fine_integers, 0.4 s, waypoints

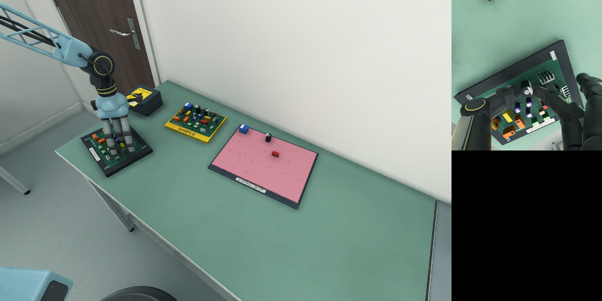R 696 24 53, -9 -3 -100, -95 -28 10, 20, tips 0 -23 176, 30 94 176, 0 20 178, -30 95 176. Camera 96 -399 674, 66 4 -75, 7 -100 1
69553,2421,5279,24518,-18339,-827,2019,0,-2301,17587,3034,9414,17629,0,2048,17828,-3034,9508,17650

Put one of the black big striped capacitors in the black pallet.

69618,2306,6506,24521,-18339,-823,3383,0,-3155,17550,3034,10714,17029,0,2894,17772,-3034,10708,16950
